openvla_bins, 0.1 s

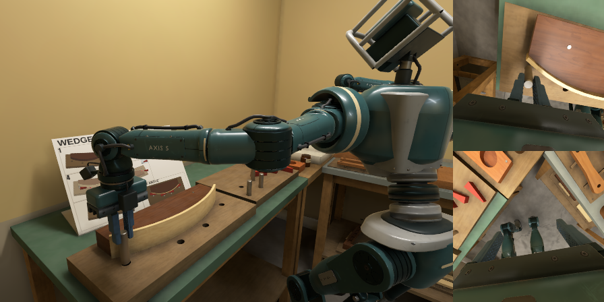R 508 -102 1130, -2 97 26, 94 -7 33, 110. L -230 186 546, -2 96 26, 60 -20 78, 18. Base. Camera 437, 2 -97 -26

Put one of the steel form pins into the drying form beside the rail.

128 128 128 128 128 128 255 128 130 129 128 128 128 0 128 128 128
